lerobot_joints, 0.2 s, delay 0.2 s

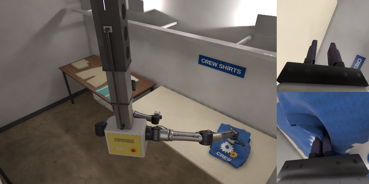R joints 54 95 -84 52 120 -45 -106, 281 -901 82, 34 -24 -91, -73 54 -41, 5. L joints 73 -11 -93 96 8 -104 3, 474 -200 171, 91 -5 -40, 40 -3 91, 30. Torso joints 282. Base. Camera -1113 -381 1529, 81 19 -55, 18 -98 -7
{"right_j1.pos": 53.8, "right_j2.pos": 95.4, "right_j3.pos": -84.4, "right_j4.pos": 51.5, "right_j5.pos": 119.7, "right_j6.pos": -45.0, "right_j7.pos": -105.5, "right_grip.pos": 6, "left_j1.pos": 73.3, "left_j2.pos": -11.4, "left_j3.pos": -92.6, "left_j4.pos": 96.0, "left_j5.pos": 7.8, "left_j6.pos": -104.0, "left_j7.pos": 3.3, "left_grip.pos": 32, "t1.pos": 282.5, "forward.pos": 0.0, "left.pos": 0.0, "turn_left.pos": 0.0}

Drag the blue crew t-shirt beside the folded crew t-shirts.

{"right_j1.pos": 55.1, "right_j2.pos": 91.0, "right_j3.pos": -81.2, "right_j4.pos": 43.9, "right_j5.pos": 116.4, "right_j6.pos": -52.0, "right_j7.pos": -106.8, "right_grip.pos": 0, "left_j1.pos": 73.3, "left_j2.pos": -11.4, "left_j3.pos": -92.6, "left_j4.pos": 96.0, "left_j5.pos": 7.8, "left_j6.pos": -103.9, "left_j7.pos": 3.3, "left_grip.pos": 32, "t1.pos": 282.6, "forward.pos": 0.1, "left.pos": -0.1, "turn_left.pos": 0.0}
